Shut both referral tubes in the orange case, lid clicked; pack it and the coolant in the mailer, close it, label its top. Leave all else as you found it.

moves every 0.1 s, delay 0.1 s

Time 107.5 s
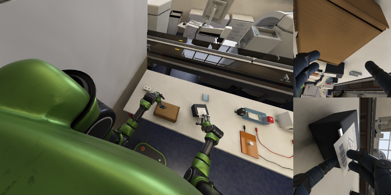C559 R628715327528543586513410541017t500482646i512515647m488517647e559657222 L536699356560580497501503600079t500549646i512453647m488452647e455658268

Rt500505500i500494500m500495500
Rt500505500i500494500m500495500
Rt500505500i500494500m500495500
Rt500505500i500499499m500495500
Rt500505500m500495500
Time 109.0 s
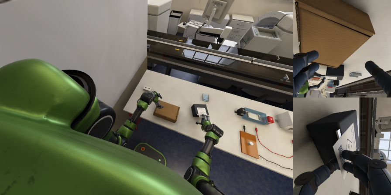C559 R628715328528544585513410542000t500492645i512507647m488508646e560657223 L532698357558581500503498600080t500549646i512452646m488452647e454658265

L498499499
hold
hold
hold
R499495492 Lt500496500i500505500m500504500
R498488485500500501500 Lt500488500i500512500m500511500
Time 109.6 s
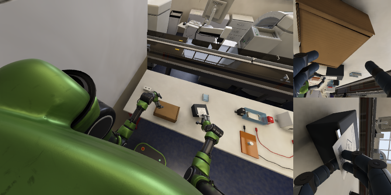C559 R628714328528544586513410542000t500492645i512507647m488508646e560657223 L531698357558581500503498600080t500549646i512452646m488452647e454658265

R498479478 Li500512500m500512500
R496470476500499500500 Lt500488500i500512500m500512500
R490464485502496499500 Lt500488500i500512500m500512500
R480462497504491497500 Lt500488500i500512500m500512500
R468464511506486496500 Lt500488500i500512500m500512500
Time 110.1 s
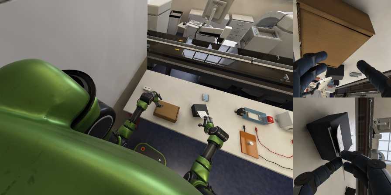C559 R626704321526543586512410541000t500493644i512506646m488507646e555658218 L531698357558581500503498600047t500532646i512468646m488468647e454658265

R458468521506481495500 Lt500497499i500502500m500503499
R450475526505477495500t500505498 Lt500494498i500504499m500505499
R446481525504475495500 Lt500499500i500501500m500501500
R443487522502473495500 Lt500495500i500503500m500504500
R441491519501472495500 Lt500494499i500505499m500505499
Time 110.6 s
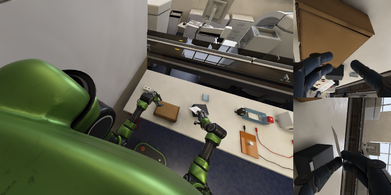C559 R606693330502536593494407536000t500493644i512505646m488507646e553658215 L531698357558581500503498600030t500523645i512476646m488477646e454658265

R439492516499470494500 Lt500500501i500500501m500501500
R438494513499469494500 Lt500498500i500503500m500503500
R439495510498468493500 Lt500502501i500500501m500499501
R440498508498468494500 Lt500501500
R441502508498468495500 Lm500499500
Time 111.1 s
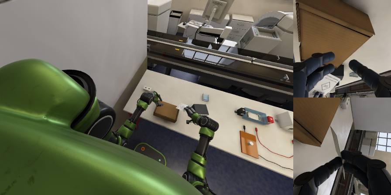C559 R580690336465539585471409530000t500493644i512505646m488507646e554658217 L531698357558581500503498600024t500521645i512479647m488480647e454658265

R441506510499468497500
R444509513499472499500
R448511515499477500500
R458510514499483501500
R468508511499488502500
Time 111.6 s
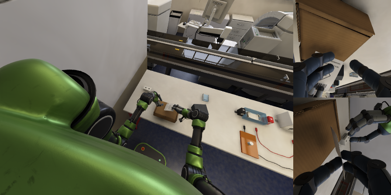C559 R555693341435542564458411517000t500493644i512505646m488507646e556657226 L531698357558581500503498600026t500522645i512479647m488479646e454658265

R482504506
hold
R498499499500499500500
R500499499
hold
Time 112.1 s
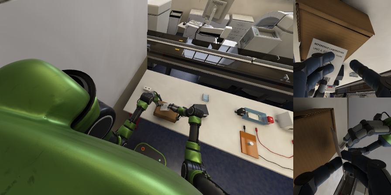C559 R549695343430542558458410514000t500493644i512505646m488507646e557656230 L531698356558581500503498600026t500522645i512479647m488479646e454658265

Rt500504499m500493497
R500502499500500498500 L504503498
R500506500498500495500 L511509496
R501510499497501491500 L518515493501500499500
R503514499496501490500 L521518492
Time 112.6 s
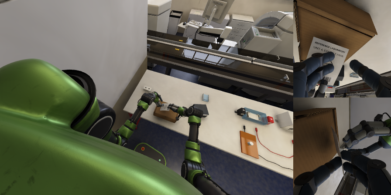C559 R549696343431545557455412515000t500493645i512505646m488507646e557656231 L533700356558581500503498600026t500522645i512479647m488479646e454658265

R506517497496501489500 L519518492
R508518497496500490500 L514515495
R509518496496500490500 L508512497
R509516496497500491500 L504511498
R507512496498500493500 L502510498
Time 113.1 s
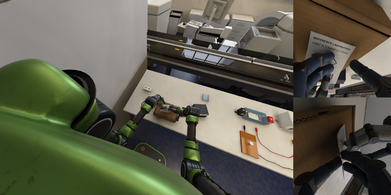C559 R552704343439558554443420520000t500493645i512505646m488507646e556656231 L540707354559581500503497600026t500522645i512479647m488479646e455658267

R504507497 L502510498
L501507499
L500506499
L500505499
hold
